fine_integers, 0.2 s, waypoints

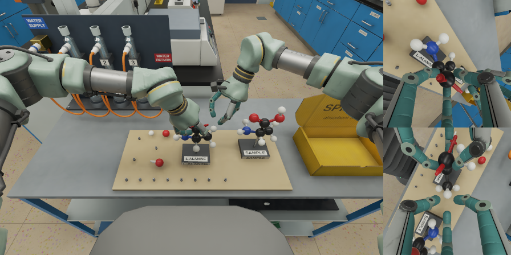R 550 -99 945, -18 33 -92, 98 -2 -20, 32, tips 0 -24 146, 20 12 146, -22 12 146. L 506 -14 938, 28 -34 -90, 93 -13 34, 32, tips 0 23 145, 20 -13 146, -22 -13 146. Base. Head 0 48. Camera 106 0 1391, 66 0 -75, 0 -100 0
54969,-9904,94450,-20014,-18999,-1373,3213,0,-2388,14600,2035,1175,14608,-2152,1235,14644,50611,-1401,93755,20740,17037,24,3210,0,2270,14482,1975,-1311,14581,-2217,-1309,14601,0,0,0,15,8392

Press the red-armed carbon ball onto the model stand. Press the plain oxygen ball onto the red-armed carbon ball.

54988,-9918,94423,-20017,-19001,-1364,3196,0,-2398,14599,2050,1216,14584,-2158,1251,14639,50532,-1438,93624,20752,17055,6,3521,0,2492,14490,2026,-1318,14565,-2321,-1337,14587,4,-11,-4,17,8390
